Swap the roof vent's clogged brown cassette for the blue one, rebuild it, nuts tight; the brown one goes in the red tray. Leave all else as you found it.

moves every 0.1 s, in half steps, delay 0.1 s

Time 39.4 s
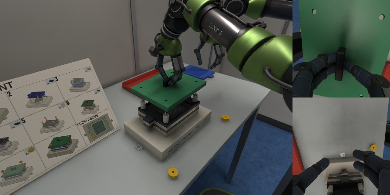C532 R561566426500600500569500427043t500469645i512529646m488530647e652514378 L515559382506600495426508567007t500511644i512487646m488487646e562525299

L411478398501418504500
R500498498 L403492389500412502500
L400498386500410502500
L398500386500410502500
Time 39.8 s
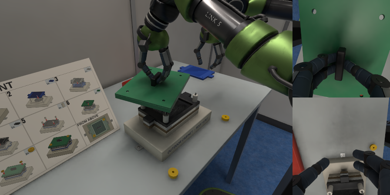C532 R561565425500600500569500427043t500469645i512529646m488530647e652514378 L501554367507600498405507529007t500511644i512487646m488487646e563525297

L398508386500408502500
L401524390500410500500
L413566400498420500500
L424608414498432500500
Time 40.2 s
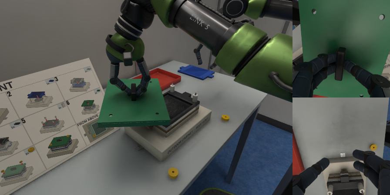C532 R561565426500600500569500427043t500469645i512529646m488530647e652514378 L485556349507600503402507479007t500511644i512487646m488487646e561525298

L436640426498442500500
L441654433500448500500
L446660436500450500500
L451658442500454498500
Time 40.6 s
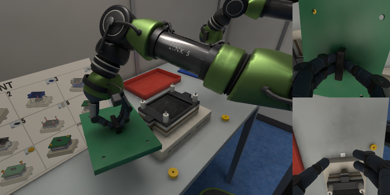C532 R561565425500600500569500427043t500469645i512529646m488530647e652514378 L474578337507600505415508448007t500511644i512487646m488487646e558525299

L461644452500462500500
L474622466500474500500
L486592480
L496562491500494500500
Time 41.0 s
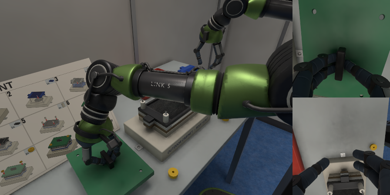C532 R561565426500600500569500427043t500469645i512529646m488530647e652514378 L467601329507600506427509432007t500511644i512487647m488487646e552524302

L502532498
L504514499
hold
hold
